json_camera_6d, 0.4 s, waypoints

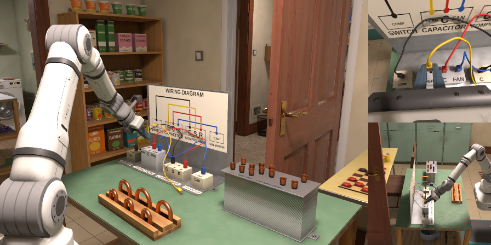R -155 55 1295, 49 57 65, 72 15 -68, 11. Base. Camera 1296, -1 -97 -23
{"arm": {"position": [-0.155, 0.055, 1.295], "rotation": [0.488, -0.806, 0.336, 0.720, 0.153, -0.677], "gripper": 0.011}, "base": [0.000, 0.000, 0.000]}

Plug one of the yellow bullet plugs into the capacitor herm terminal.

{"arm": {"position": [-0.155, 0.068, 1.298], "rotation": [0.489, -0.805, 0.335, 0.718, 0.154, -0.679], "gripper": 0.000}, "base": [0.000, 0.000, 0.000]}
